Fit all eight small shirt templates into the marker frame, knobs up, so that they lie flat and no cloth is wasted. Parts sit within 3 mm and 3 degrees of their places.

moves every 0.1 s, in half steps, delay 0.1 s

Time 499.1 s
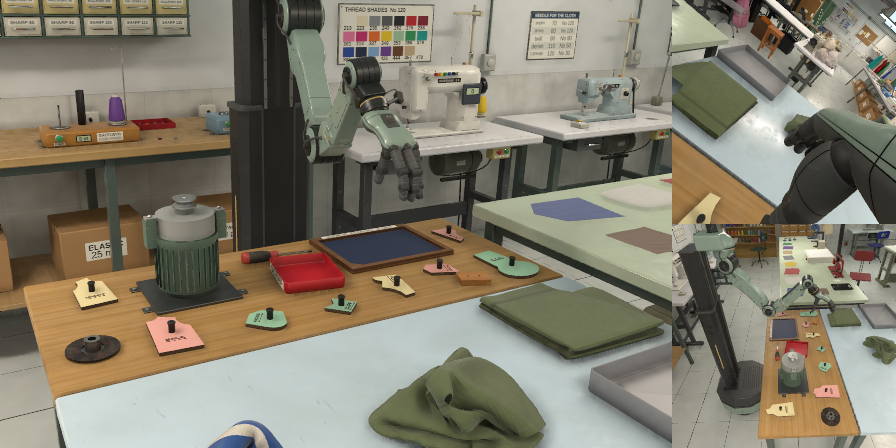C519 R536599614500600500553500415115t519487648i527625649m505626650r484626645e495596701

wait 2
Ri501500500m501500500r500488501
Ri502500500m502500500r500451492
Ri503500500m502500500r502430465
Rm502500500r503440438
Rr504472445
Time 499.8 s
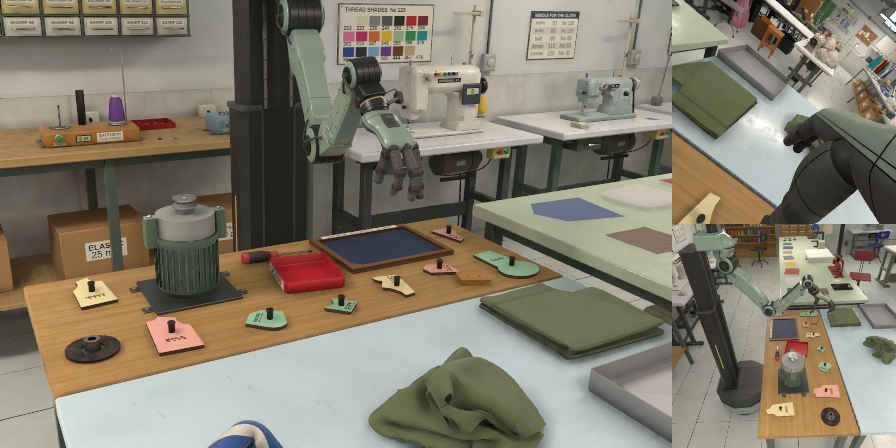C519 R536599614500600500553500415115t519487648i529625649m507626650r483576636e495596701

hold
Rr500500491
R500500500i500499500
R496504499500504500500t500504501i500494501m500496500
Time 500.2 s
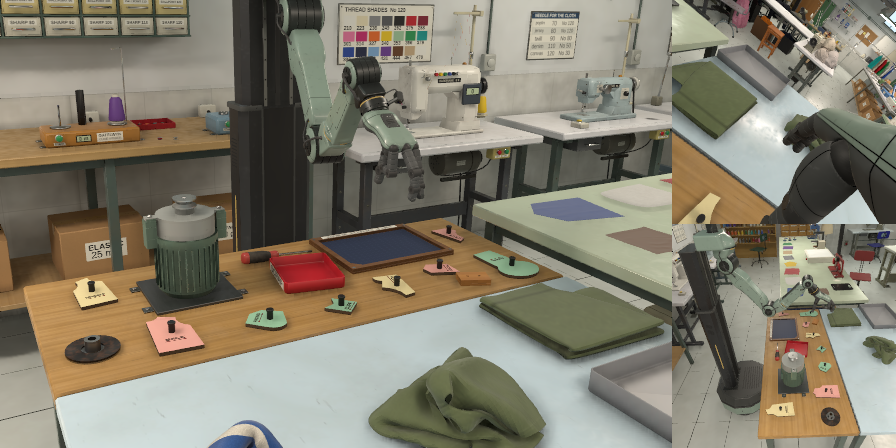C519 R536599614500600500553500415115t519487647i530625649m508626650r487548581e495596701

R488512496498512500500t500507501i500491501m500493500
R479526493496524497500t500510501i500489500m500490500
R469538492496536497500t500510500i500489500m500489500
R461546489498544500500t500510500i500490500m500489500
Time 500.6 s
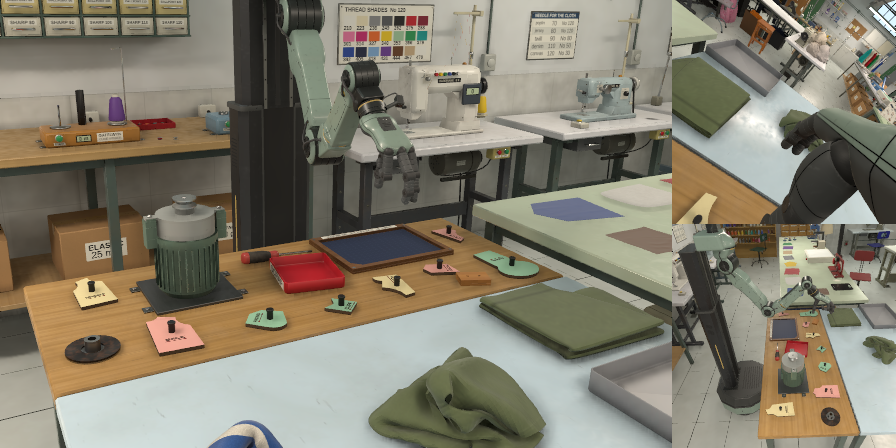C519 R533602613501600499544499410104t520494649i530615650m508619650r487548580e494598703

R457552488498550500500t500510500i500490500m500489500
R455556488496552501500t500511500i500490500m500489500
R455556486496552501500t500511500i500489500m500489500
R455556486496554501500t500511500i501489500m500489500
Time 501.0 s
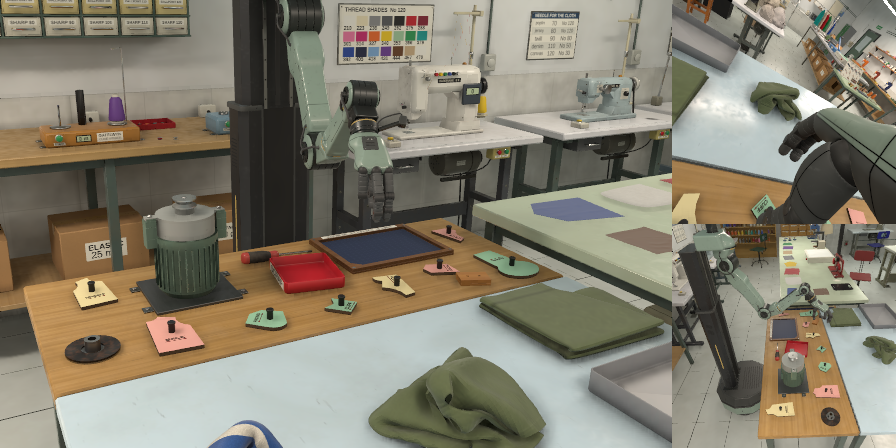C519 R524613611501600497509497400077t520507649i530602650m508605650r487548580e492603711

R455556486496554501500t500510500i500489500m500489500
R453556486496554501500t500510500i500489500m500489500
R453556486498554502500t500509500i500489500m500489500
R457554486498552502500t500509500i500494500m500489500
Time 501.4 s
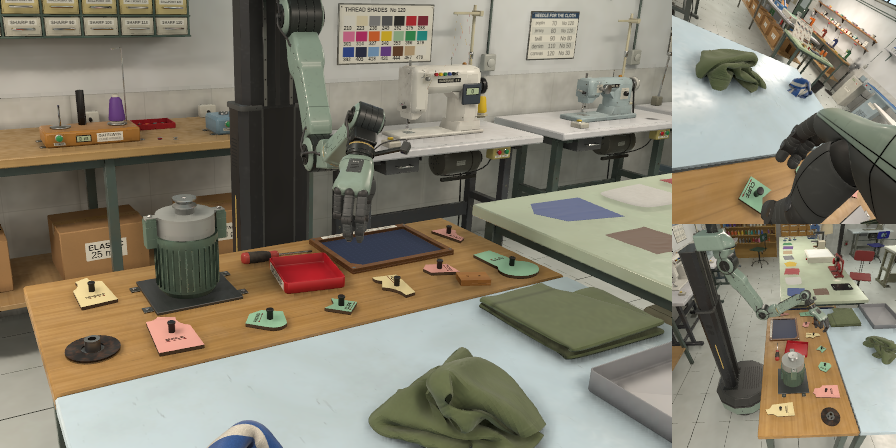C519 R514625607499600494468494405050t520520649i530588650m508590650r487548580e492605714

R461550487498548502500t500510500i500495500m500495500
R467540490500538502500t500509500i500496500m500495500
R475530493500528502500t500504499i500495499m500497499r500500499
R484516496500518502500t501513496i499491498m500490497r500500497
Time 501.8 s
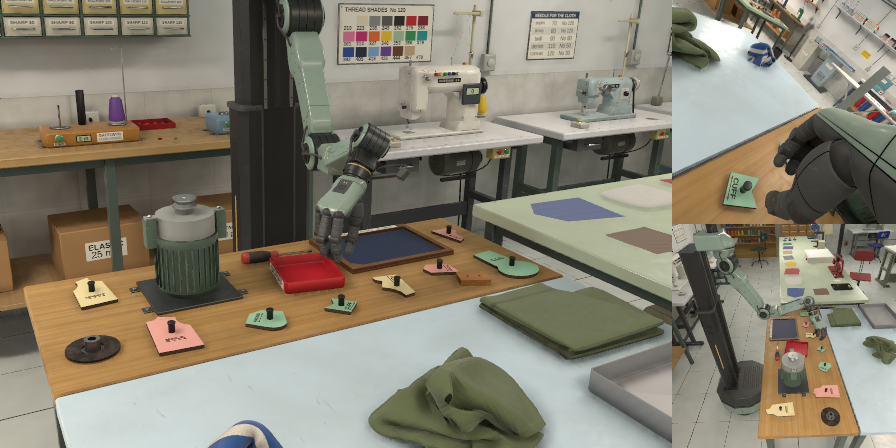C519 R505636605496600495438493422030t520531649i531580650m508581650r487548580e493604712

Rt500501500i500501500m500499500r500501500
R500500500t500505499i500499500m500499500r500500499
Rt499494502i501504501m500504502r500500501
Rt499497501r500500501
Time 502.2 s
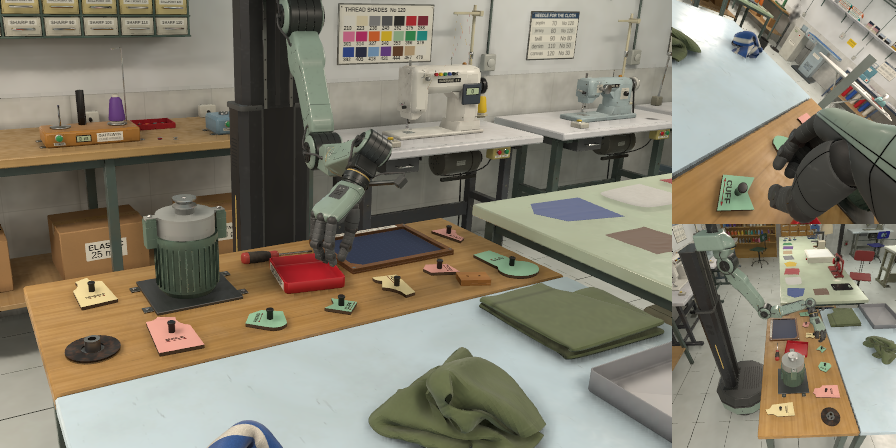C519 R503638604495600495432493427019t520538647i530576649m508576649r487548579e494603711

R503506496500502500500
R507514493500506500500i500501500
R512526489500512500500
R514538486500516500500
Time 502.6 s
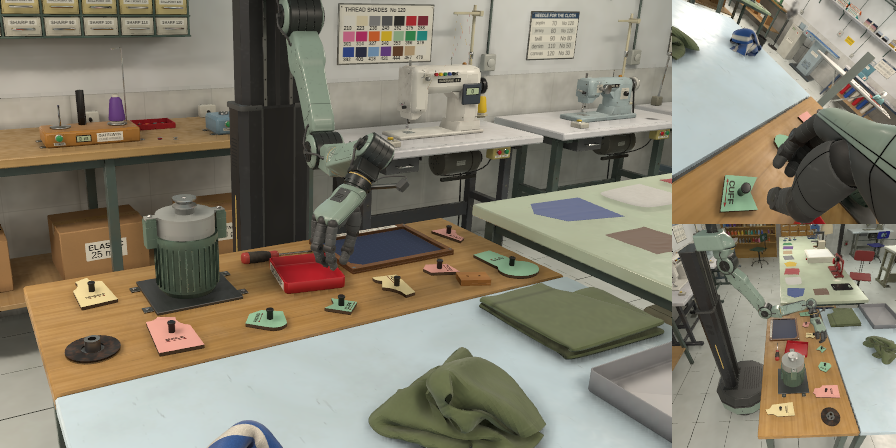C519 R504641603495600495429493430025t519534649i531578650m508578650r487549580e494603710

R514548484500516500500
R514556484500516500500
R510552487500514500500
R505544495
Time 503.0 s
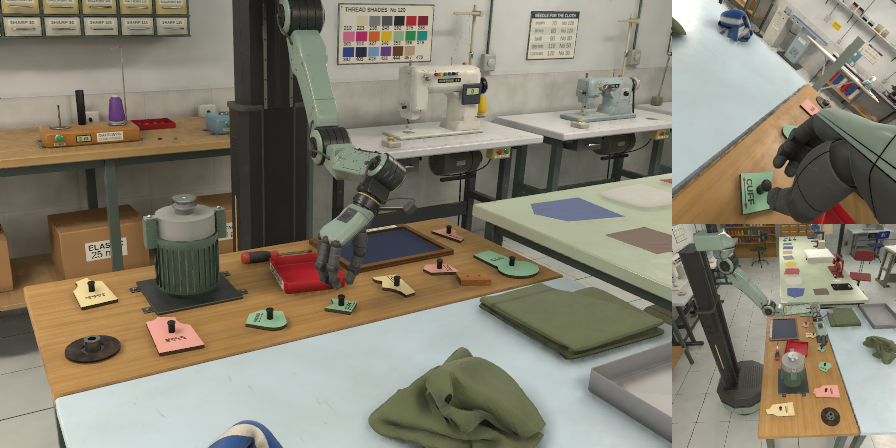C519 R507652600494600496421493439025t519534649i531578650m508578650r487549580e498598704

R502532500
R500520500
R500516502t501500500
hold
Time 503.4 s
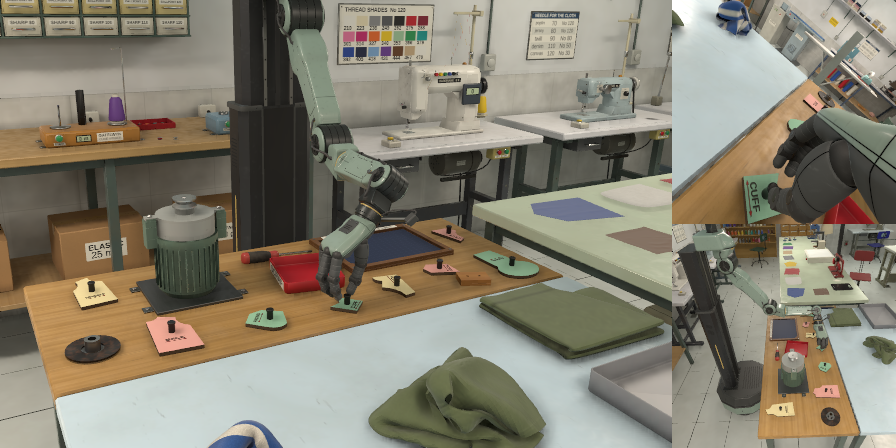C519 R507657599495600496420493440024t518535648i531578650m508578650r487549580e499596702

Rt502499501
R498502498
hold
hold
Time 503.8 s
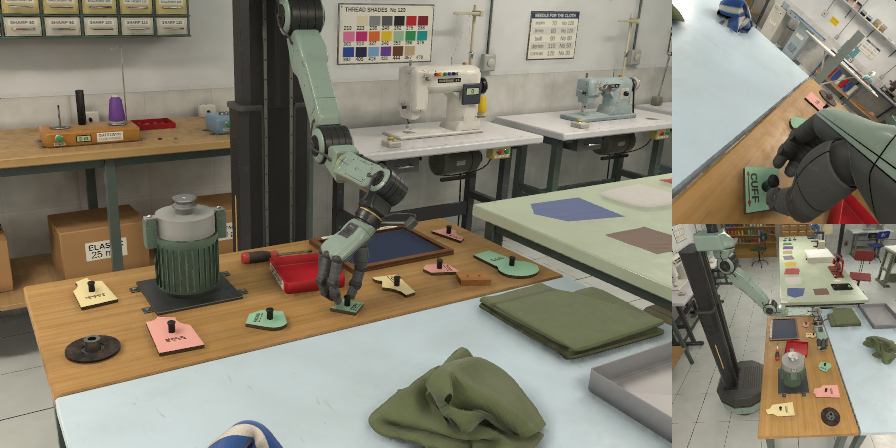C519 R507659599494600496420493440026t520533649i531578650m508578650r487549580e499597702

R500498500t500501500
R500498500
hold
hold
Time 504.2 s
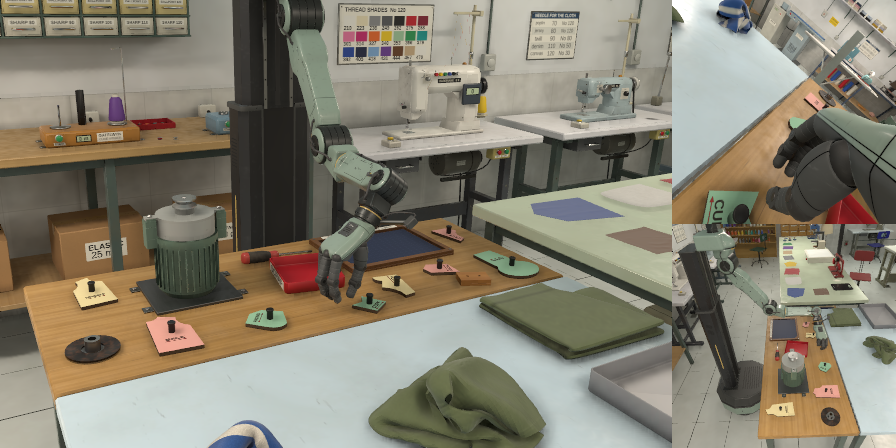C519 R507658599494600496420493440025t520534649i531578650m508578650r487549580e499597703

R500484500
R504468501
R522460503500504500500
R541464508500508500500
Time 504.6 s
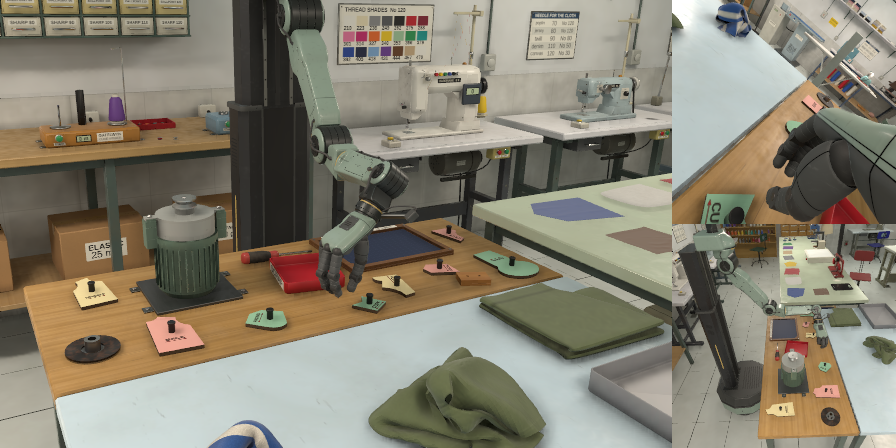C519 R508654600494600496420493441025t520534649i531578650m508578650r487549580e499597703

R563482510500510500500
R575506514500512500500
R553528509
R524540503502504500500
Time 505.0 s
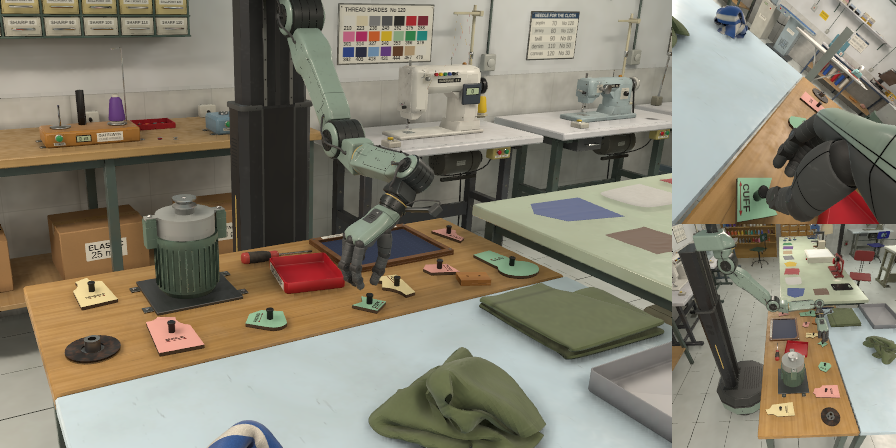C519 R522652602494600496416493447025t520534649i531578650m508578650r487549580e507592700

R506536501
R500520500
R498510500
hold
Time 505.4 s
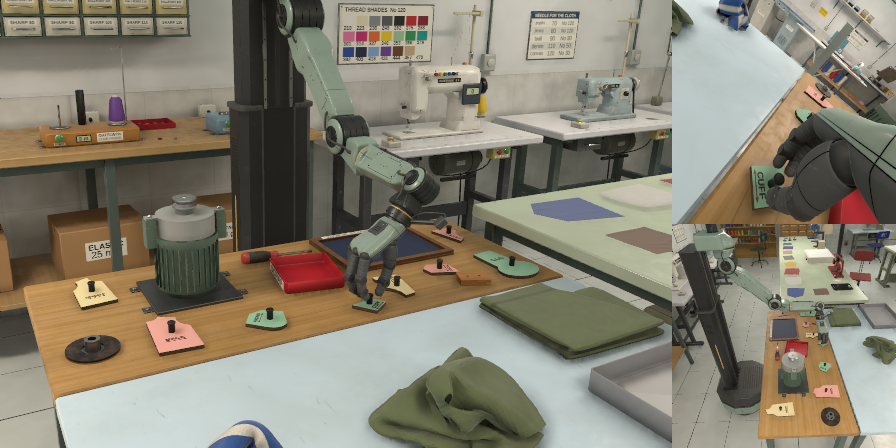C519 R523658602494600497415493448025t520534649i531578650m508578650r487549580e509589698

R500500500
hold
hold
hold
hold
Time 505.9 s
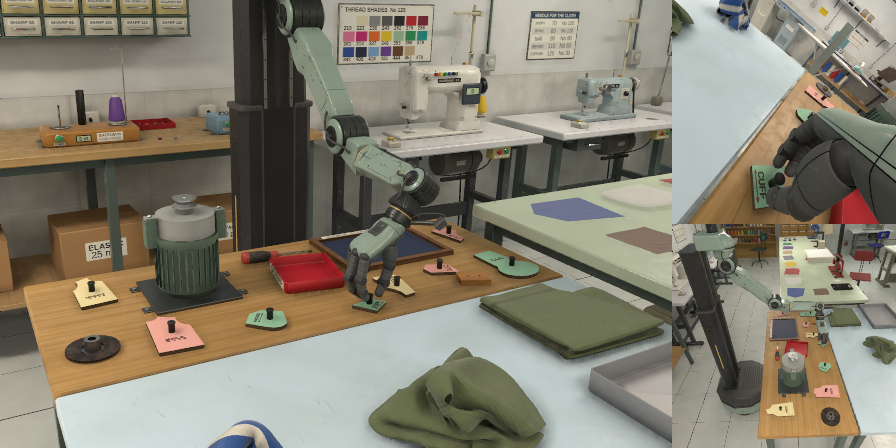C519 R523658602494600497415493448025t520534649i531578650m508578650r487549580e509589698

R500502500
hold
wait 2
R500502500
R500504500
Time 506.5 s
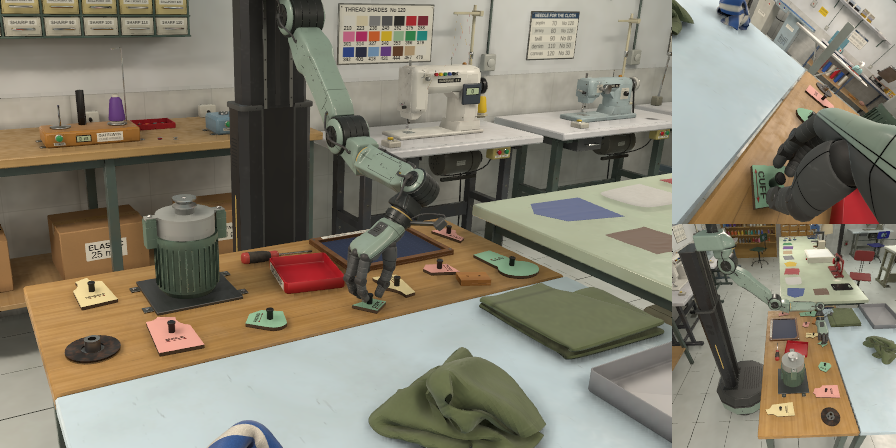C519 R523659602494600497415493448025t520534649i531578650m508578650r487549580e509589698

R500506500498500500500
R500508500
R500510500
R500508498
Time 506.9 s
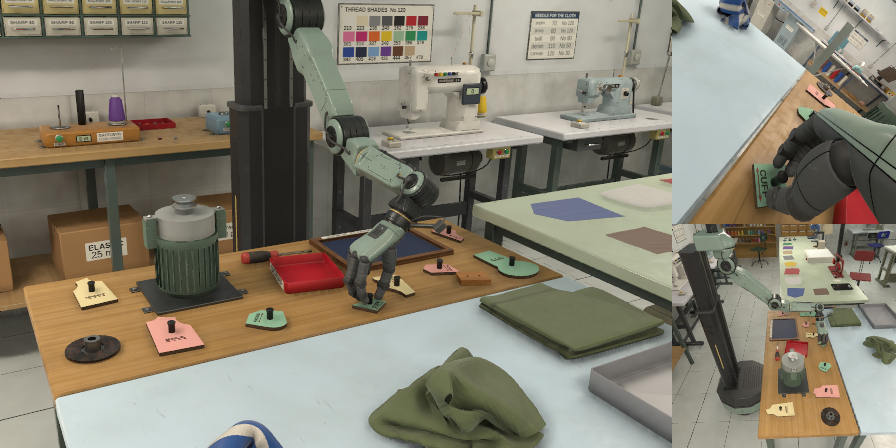C519 R523660602494600496415493448025t520534649i531578650m508578650r487549580e509589698

R500508500
R498512502
R500500500
Rt500499500
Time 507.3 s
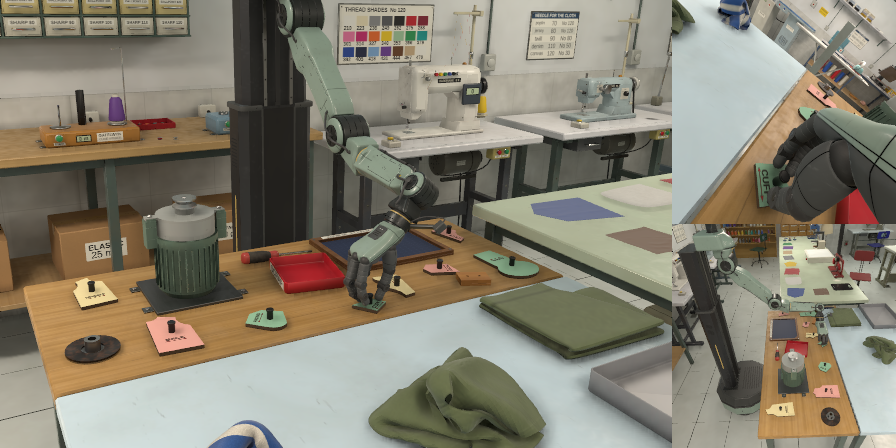C519 R523661602495600496415493448025t520535649i531578650m508578650r487549580e509589698

hold
hold
hold
hold
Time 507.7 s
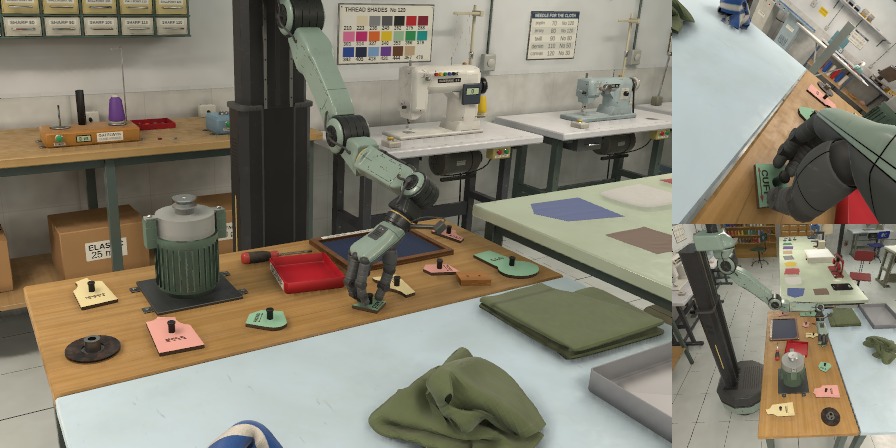C519 R523661602494600496415493448025t519534649i531578650m508578650r487549580e510589698

R498500502t500504500i500497500m500496500
R496498501502498502500t500506500i500495500m500494500
hold
R500498500500500500500t500505500i500495500m500494500
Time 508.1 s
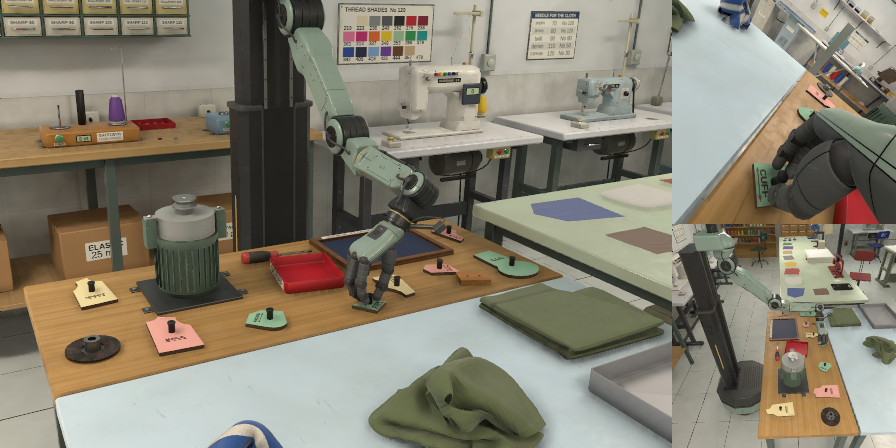C519 R523660602494600497416493447017t519538649i531575650m508574650r487549580e509589698

R500500500t500505500i500495500m500494500
Rt500505500i500495500m500494500
Rt500505500i500495500m500494500
Rt500500499i500499500m500494500
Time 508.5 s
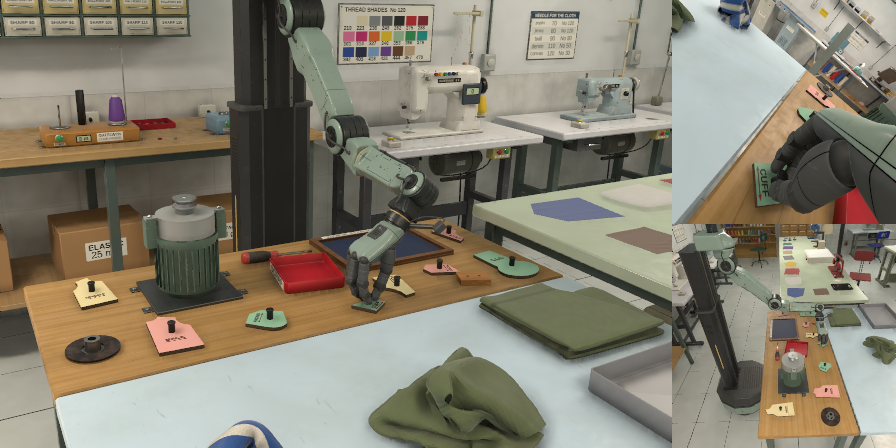C519 R523660602494600496415493447007t520543649i531570650m508567651r487549580e509589698

Rt500504498i499498499m500498498r500500499
Rt500506498r500500497
Rt500506499m500501499r500500496
hold
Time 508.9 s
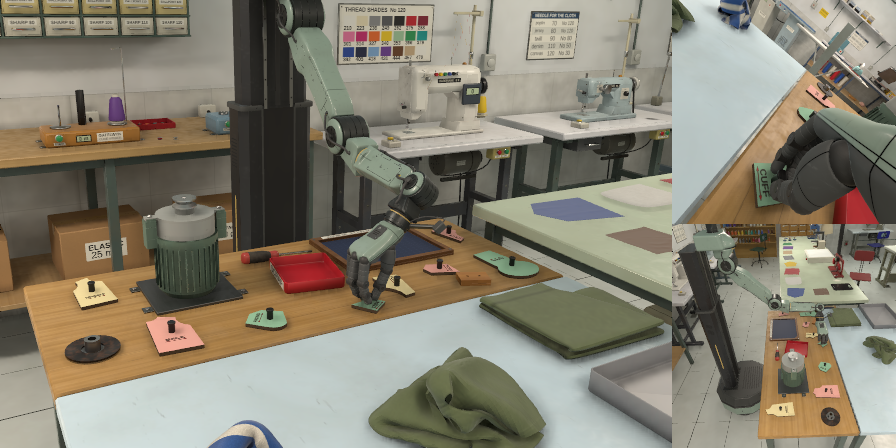C519 R523660602494600496415493447005t519544648i531569650m508566650r487549578e509589698

Ri500497499m500498499r500500497
Rr500501497
R500498500
R500486500
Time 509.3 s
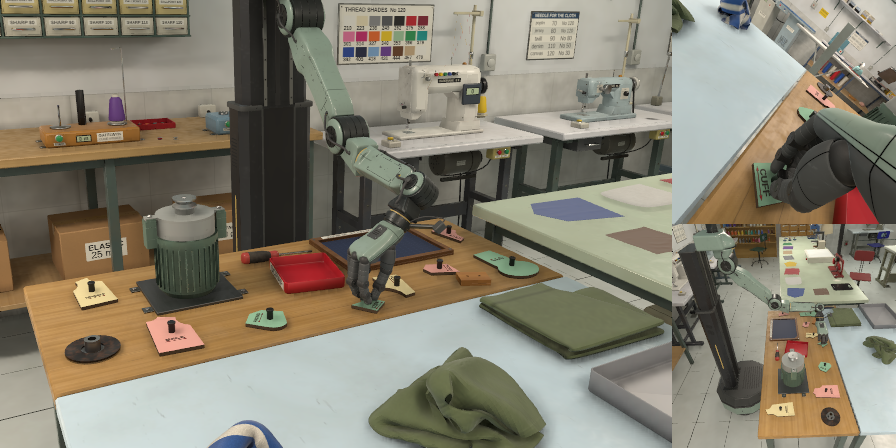C519 R523660602494600496415493447005t519544649i531569650m508566650r487549574e509589698

R500472502
R499454508500496500500
R496440514500490500500
R493446521500484500500
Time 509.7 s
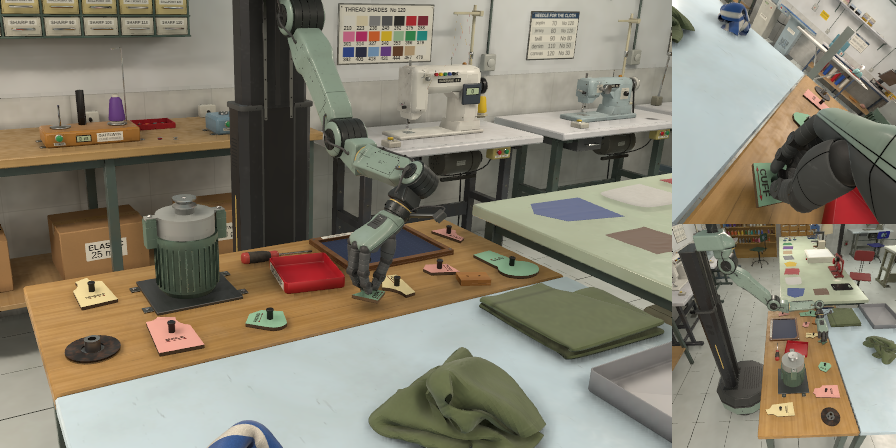C519 R522653603494600496417493445005t519544649i531569650m508566650r487550573e508591700

R492468533500474500500t501505499r500500499
R490488543500468502500i499496499
R488494547500464502500r500500499
R487496553502460500500
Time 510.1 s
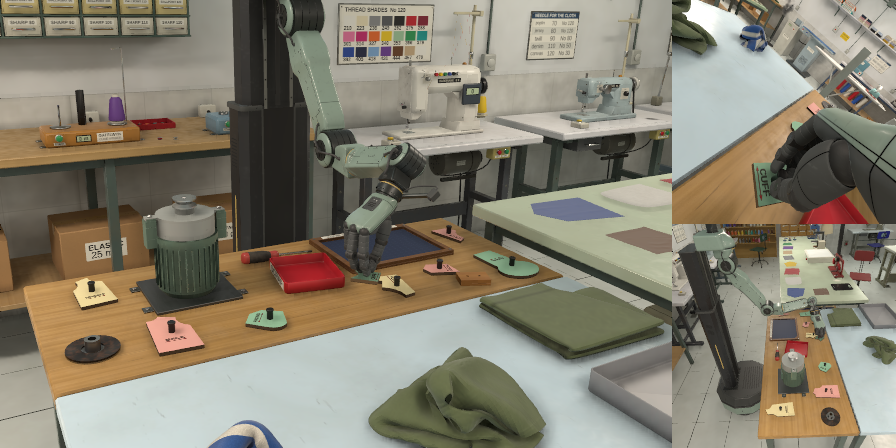C519 R521646611494600495430492429004t520544649i531569650m508566650r487550572e502601711

R484500560502454500500t501505498r500501499
R483502568500450500500
R482500574500444500500
R481500578500440500500
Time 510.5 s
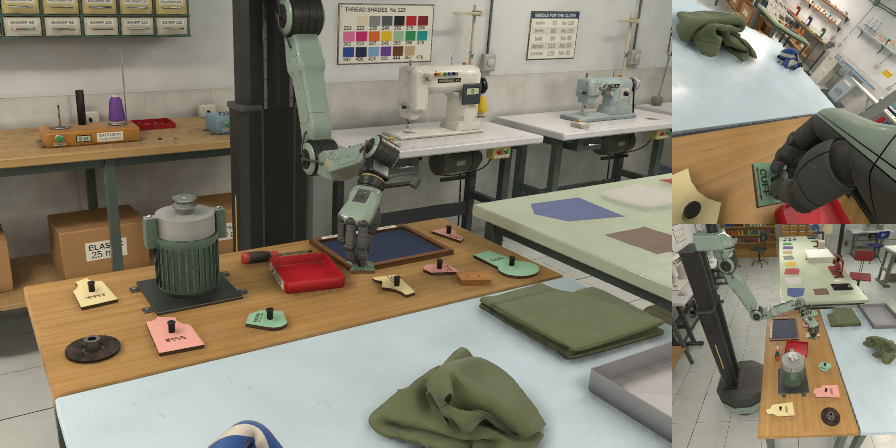C519 R517646624496600493460492409004t520544649i531569650m508566649r487551571e491612729

R481502580500440498500
R481502580500440498500
R479502578502440500500
R479502578502440500500
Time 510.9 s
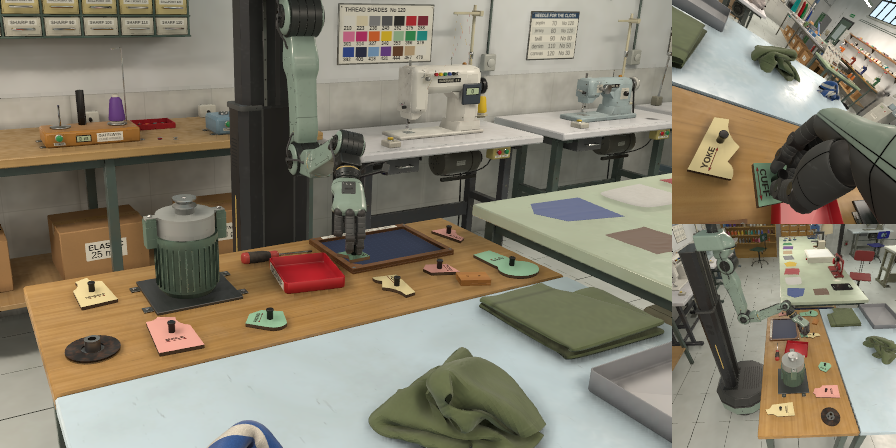C519 R513646642500600492505492400004t520544648i531569650m508566649r487551571e479618750

R482502576502440500500
R482502574502442498500
R482502574502442498500
R482502574502442500500
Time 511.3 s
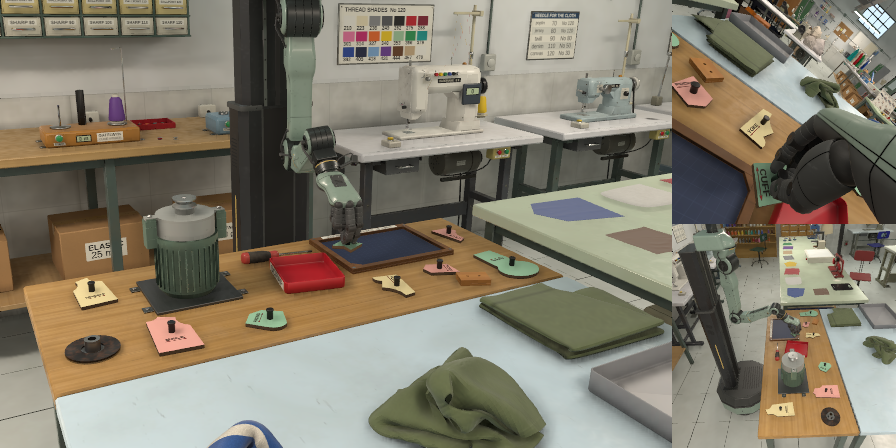C519 R509646659503600493548492412004t520544648i531569650m508566649r487551571e474618766

R482502576502440500500
R479504578502438500500
R479504578504438501500
R481504578504438501500
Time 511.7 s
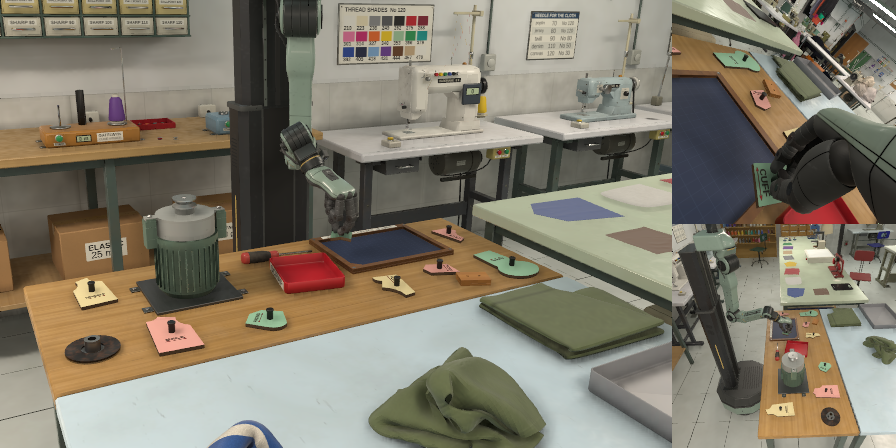C519 R505646676505600494582492443004t520544648i531569650m508566649r487551571e474618774

R481502578504438501500
R480510572504444501500
R484532556504456501500m500499500
R491550537506470501500
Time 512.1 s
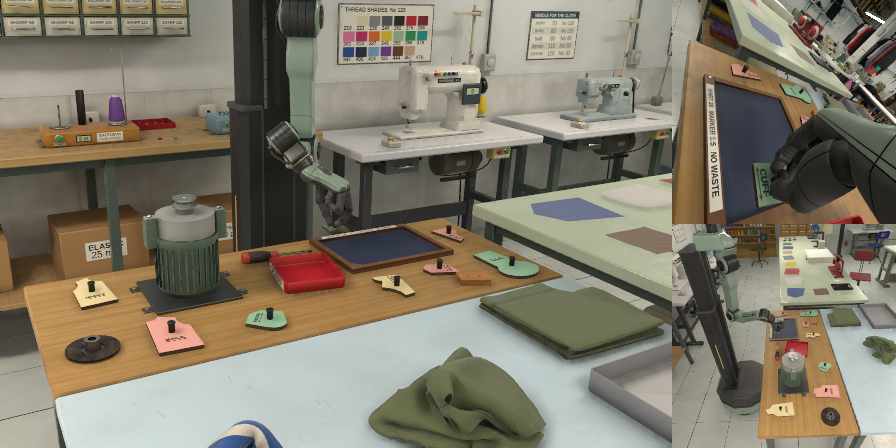C519 R502647692507600496598492482004t520544648i531569650m508566649r487551571e476617776

R496546518506484501500
R497530506
R498514500
R500504500
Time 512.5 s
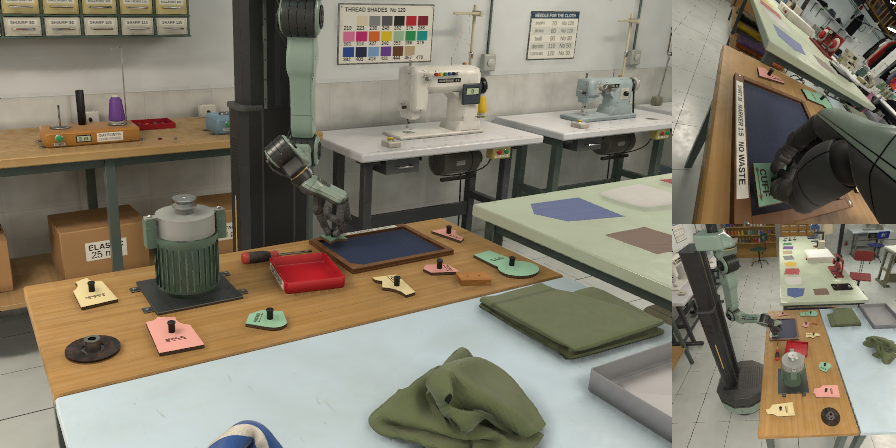C519 R501655696507600499599493493004t520544648i531569650m508566650r487551571e477617777

hold
hold
R500500500500502500500
R499500496500508500500
R497502494500510500500
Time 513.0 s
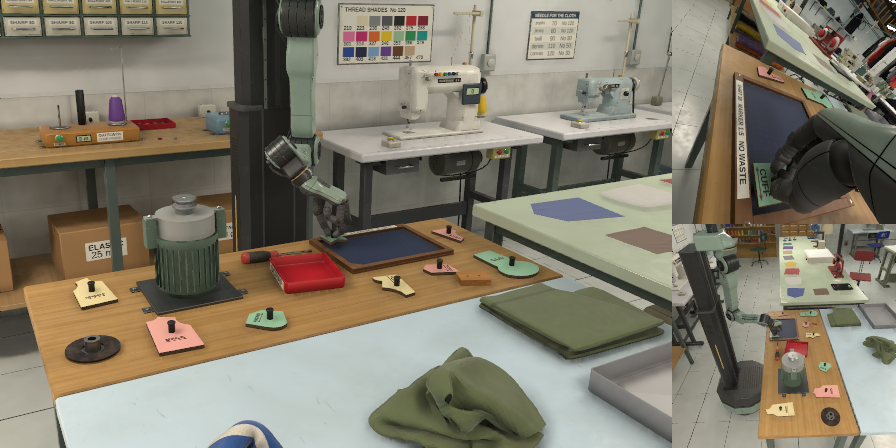C519 R501656696507600499599493491004t520544648i531569650m508566650r487551571e477617777

R499504496500508500500
R500504498
R500504500
R500506500
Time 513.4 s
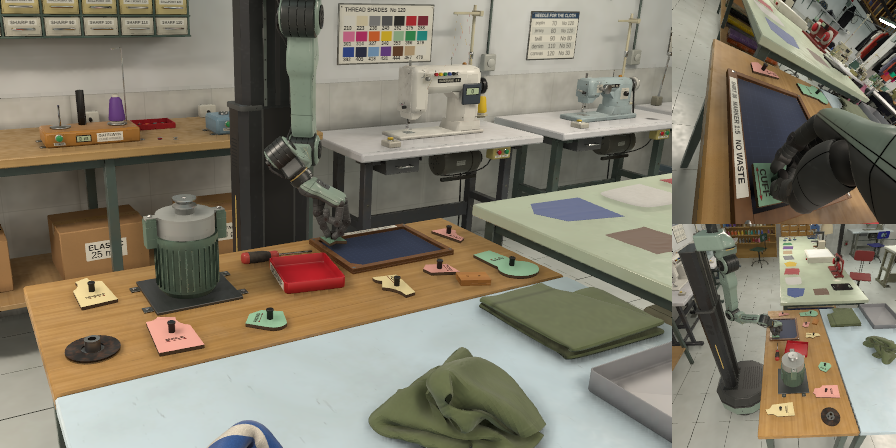C519 R500656695507600499599493486004t520544648i531569650m508566650r487551571e477617778

R500508500
R498506500
R496504501
R496502501
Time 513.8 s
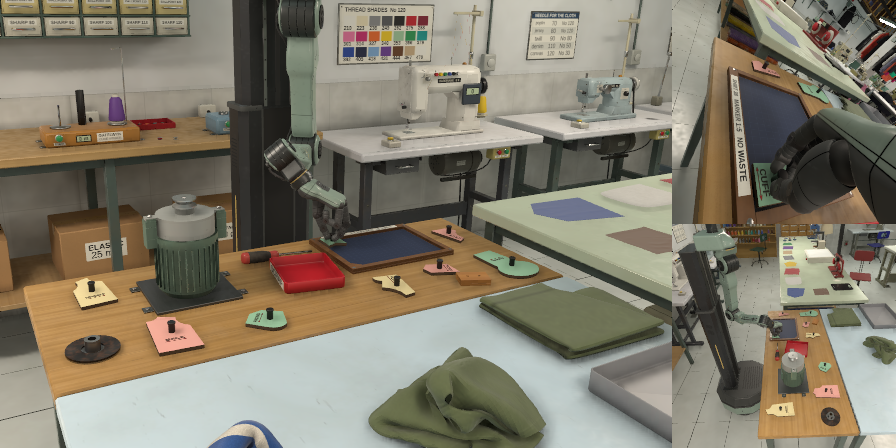C519 R500658695507600499599493486004t520544648i531569650m508566650r487551571e477617778

R496502501
R494502501
R496504501
R498504502
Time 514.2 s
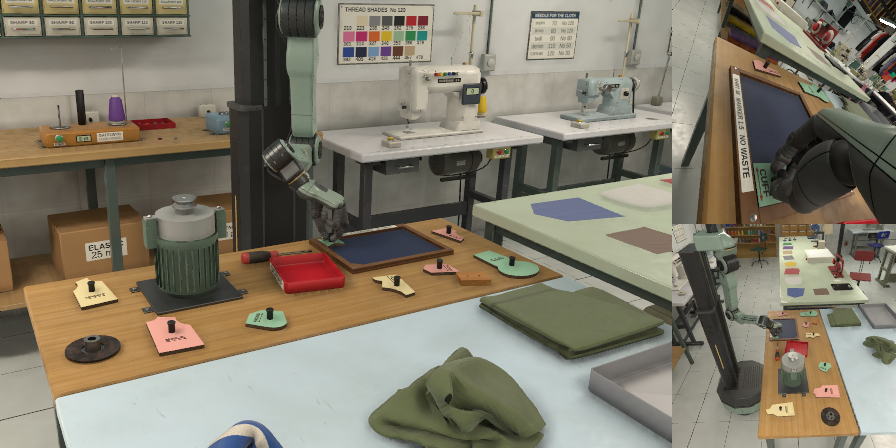C519 R499658695507600499599493486004t520544648i531569650m508566650r487551571e478617779

hold
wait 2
Rt501502500i499498500m500499500
R500498500t500499500i500501500m500501500
hold
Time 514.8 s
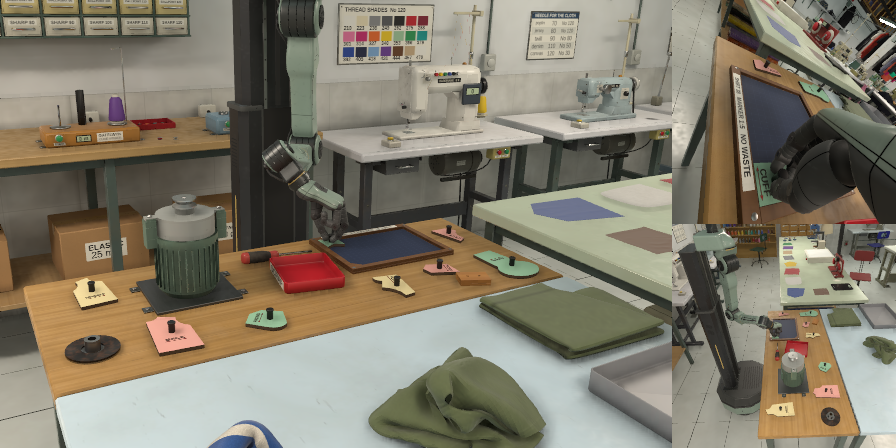C519 R499659696507600499599493486005t519544649i531570651m508567650r487551571e478617779

Rt500499500m500501500
Rt500499500i500501500m500502500
Rt500498500i500502500m500503500
Rt500494500i500506500m500508500r500500501
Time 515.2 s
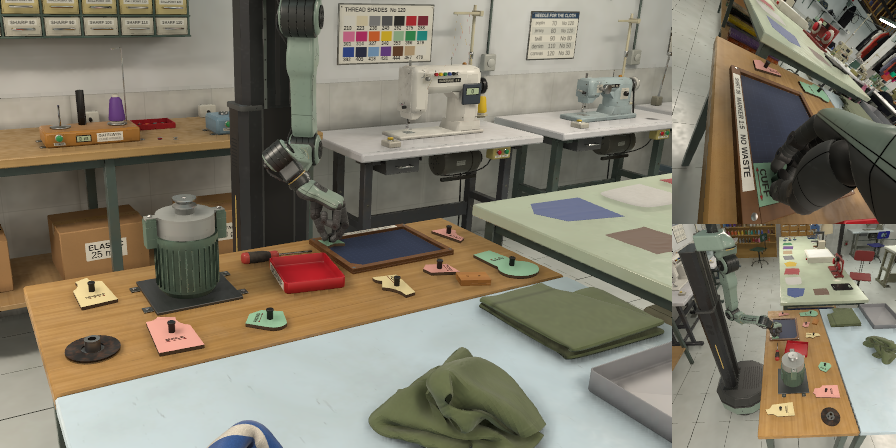C519 R499659696507600499599493486008t519543649i531571650m508568650r487551571e478617779

Rt500491500i500508500m500510500r500499504
R500498500t500493500i499506500r500499506
R500484500i499502500r500499506
R502466498m500501500r500499504
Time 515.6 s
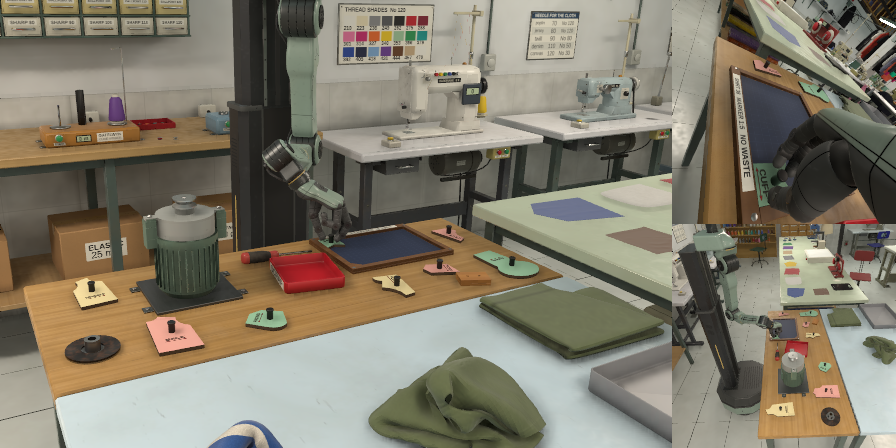C519 R499658696507600499599493486025t519535648i531579650m508578650r487549576e478617779

R518448488500506500500
R539438477500516500500
R564454462500526500500r500500501
R579478452500534500500
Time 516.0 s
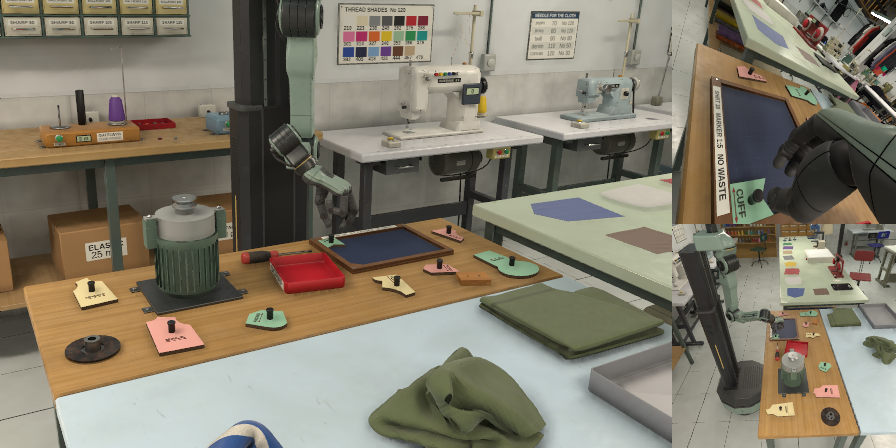C519 R505647692506600498597493478025t519534648i530578650m508579650r487549579e476617776

R588492447500536498500
R590496447498536498500
R590496445498538498500
R592496444498540498500
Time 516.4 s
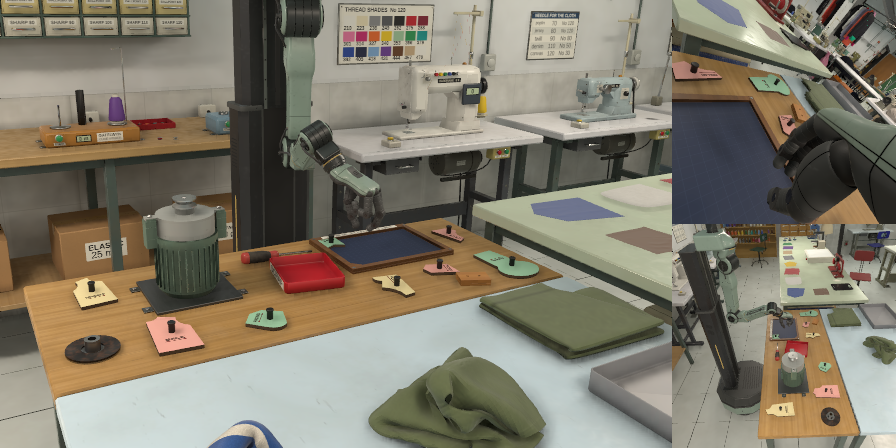C519 R524645680505600497588494453025t519534648i530578650m508579650r487549580e473618771

R596496442498540498500
R601496439496542499500
R605496437496544499500
R603496439498542498500
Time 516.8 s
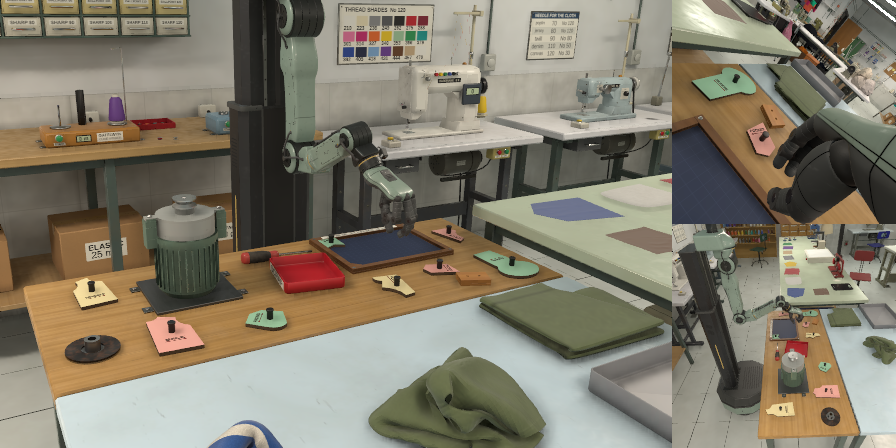C519 R545644667504600495569494428025t519534648i530578650m508579650r487549580e476619759

R594496444498540498500
R573498455498532500500
R551498468498522500500
R526500483
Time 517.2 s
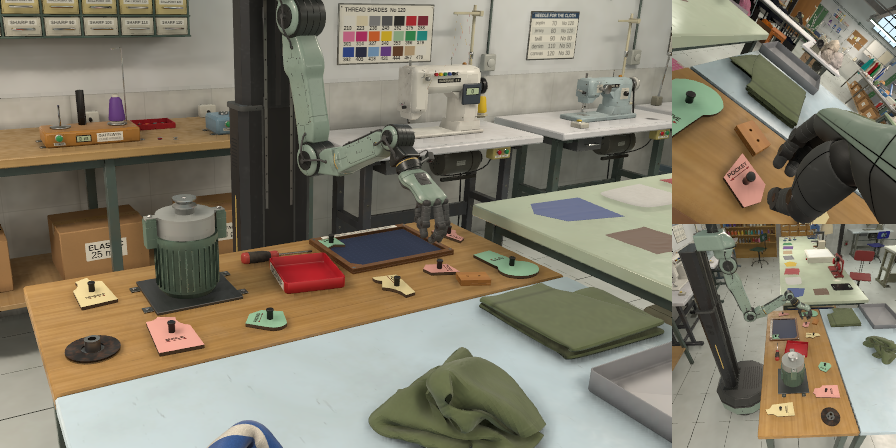C519 R564643656503600494548494412025t519534648i530578650m508579650r487549580e489616745

hold
hold
hold
R506514503
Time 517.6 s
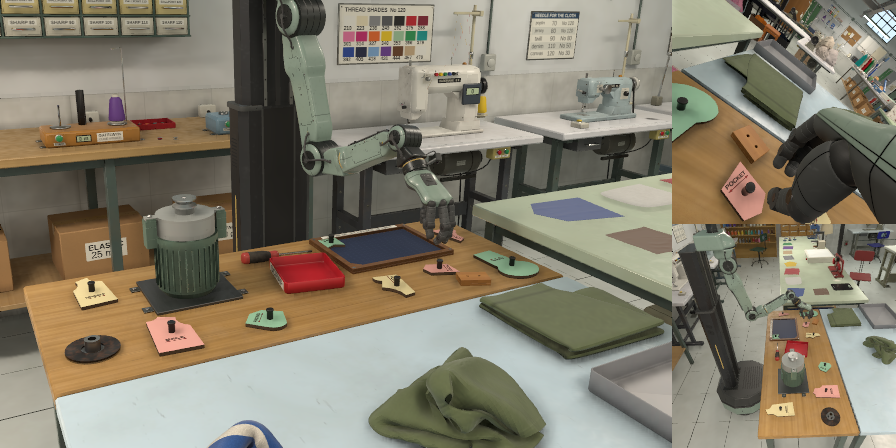C519 R566643655503600494545493411025t519534648i530578650m508579650r487549580e491616743

R513528506
R517546508
R517556508
R511556506
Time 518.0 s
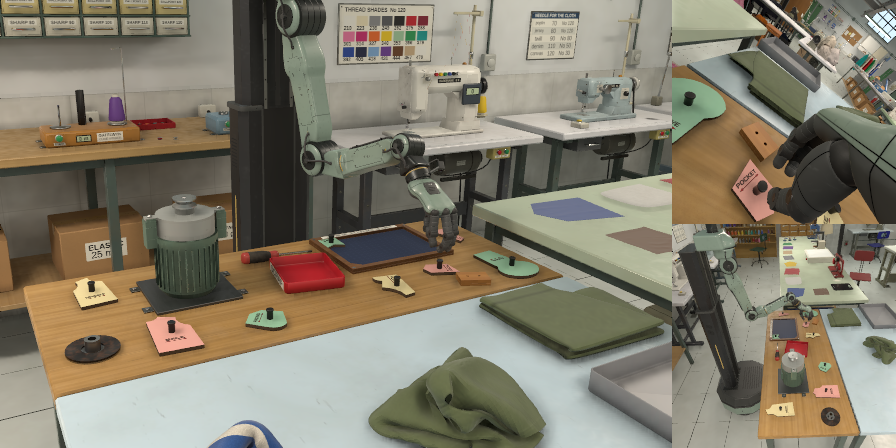C519 R569650656503600494545493411025t519534648i530578650m508579650r487549580e491616744

R504550503
R500536500
R500520500
R500508500
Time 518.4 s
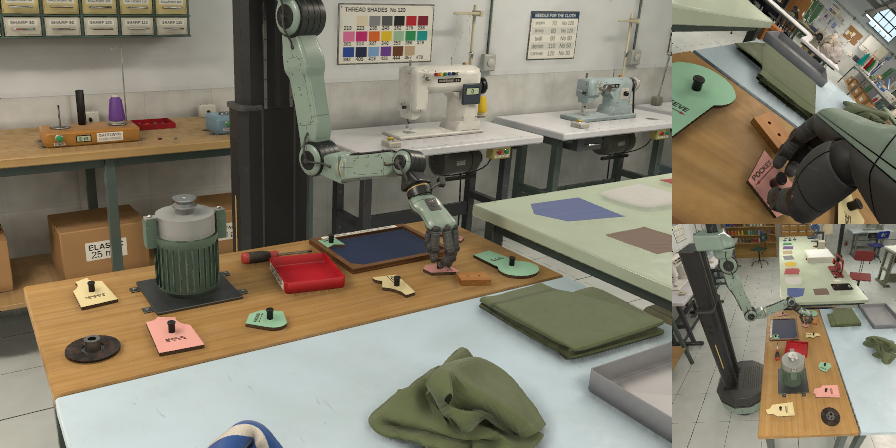C519 R570660657503600494546493411025t519534648i530578650m508579650r487549580e490616745

hold
hold
Rt500501500i500497500m500498500
Rt500504500i500494500m500495500
Ri500494500m500495500
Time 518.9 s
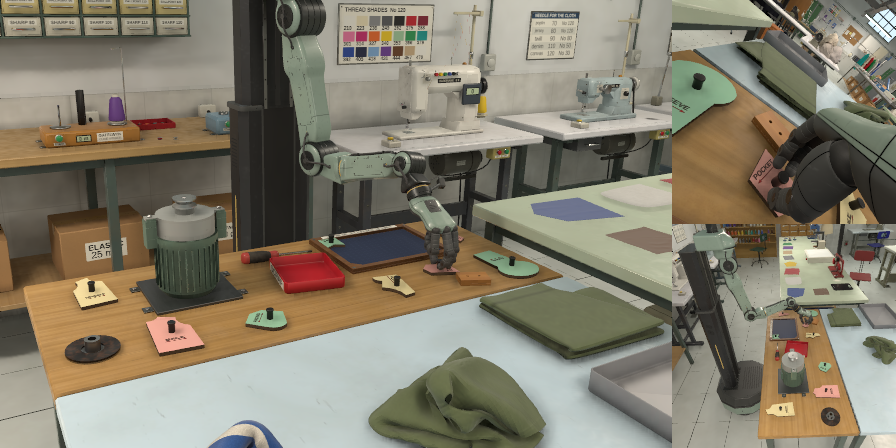C519 R570660657503600494546493411023t519535648i530577650m508578650r487549580e490616746

Rt500504500i500494500m500495500
Rt500504500i500494500m500495500
Ri500493500m500495500
Rt500504500i500493499m500495499
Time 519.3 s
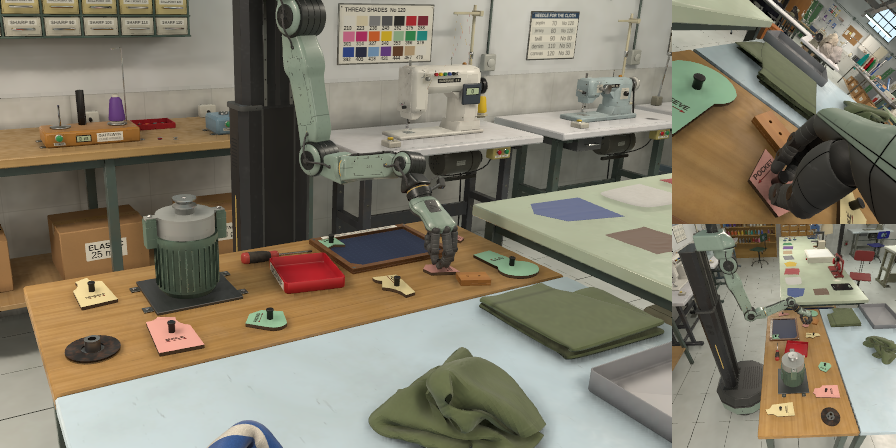C519 R570660657503600494545493411011t519540648i531569651m508571650r487549580e490616746

Rt500504500i500494499m500495500
Rt500499500i500498499m500495500
Rt501503499i499498499m500499499r500500499
Rt501506498i499498499m500499498r500500496
